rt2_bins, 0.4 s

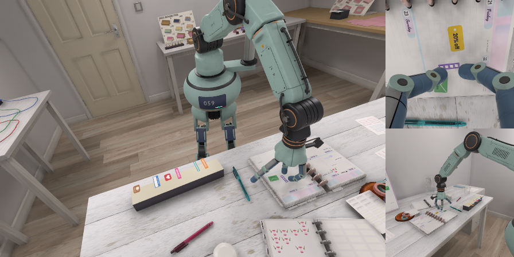R 526 233 798, -2 1 -100, 97 -25 -2, 81, tips 0 -12 147, 18 10 147, -98 56 127. Base. Camera 942 23 1353, -78 -14 -62, -6 99 -14

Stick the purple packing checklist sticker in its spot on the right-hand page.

0 129 127 130 129 122 138 110 128 128 128 128 128 128 128 128 128 128 128 128
